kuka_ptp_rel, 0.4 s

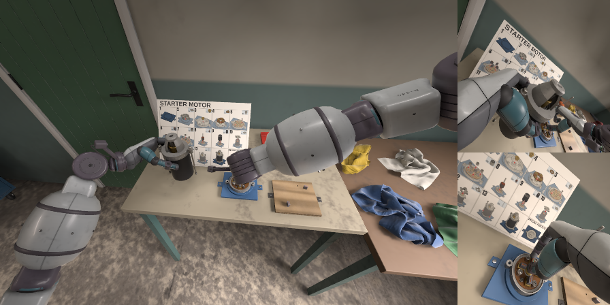R joints 124 24 -126 118 37 -73 119, 664 2 55, 11 -2 -99, 99 -9 11, 3, tips 21 40 153, 24 72 155, 9 54 86. L joints 25 34 10 117 85 -60 40, 628 234 180, 3 -95 -30, -100 -5 8, 77, tips 13 -11 153, 32 -106 155, 8 -110 155. Torso joints 466. Base. Camera 207 8 610, 72 7 -69, 9 -100 0

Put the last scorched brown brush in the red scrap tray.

R: PTP_REL {A1 0.86, A2 0.44, A3 0.70, A4 0.84, A5 0.75, A6 -0.46, A7 -0.51}
R: GRIP(0.0)
L: PTP_REL {A1 -0.13, A2 0.01, A3 0.10, A4 0.17, A5 0.01, A6 0.01, A7 0.02}
L: GRIP(62.2)
